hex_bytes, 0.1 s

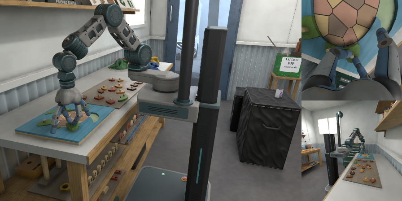R -330 452 882, 2 100 1, 87 -1 -50, 6, tips 0 -12 156, 97 0 156, 0 13 156, -97 0 156. Base. Camera 1309, 1 36 93, 100 -3 0

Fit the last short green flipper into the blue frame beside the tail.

8057FF815800800800FFF800800800800800800800800800800800800800800800
